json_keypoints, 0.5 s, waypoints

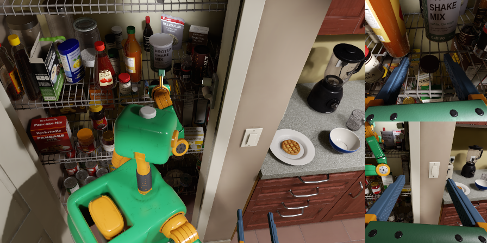R 259 -276 1362, 64 76 -7, 76 -65 -5, 80. L 358 402 1338, 39 83 -40, 90 -43 -1, 67. Camera -189 -448 2213, 43 51 -74, 80 -60 5
{"right": {"points": [181.7, -367.7, 1369.9, 220.8, -243.9, 1364.2, 296.9, -308.6, 1358.8]}, "left": {"points": [311.6, 302.4, 1386.4, 397.7, 383.4, 1338.1, 319.1, 420.6, 1338.7]}}

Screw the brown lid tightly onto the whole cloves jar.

{"right": {"points": [181.4, -367.1, 1370.5, 220.5, -243.2, 1364.7, 296.6, -307.9, 1359.6]}, "left": {"points": [334.6, 327.1, 1361.1, 424.1, 408.1, 1319.6, 346.4, 447.1, 1319.2]}}
